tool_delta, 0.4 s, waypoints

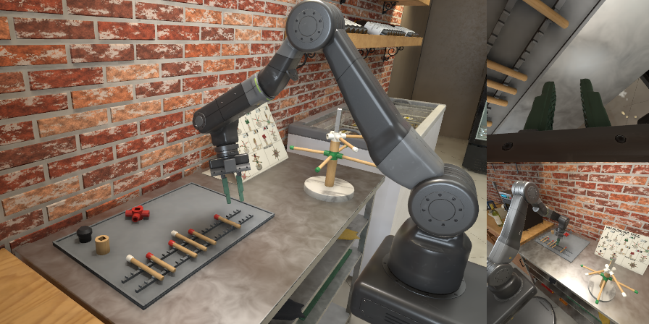R -3 448 900, 21 93 -31, 98 -17 13, 26. Base. Camera 577, 2 35 94, 100 -5 0

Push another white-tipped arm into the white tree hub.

R470414535489498441500 B500500500
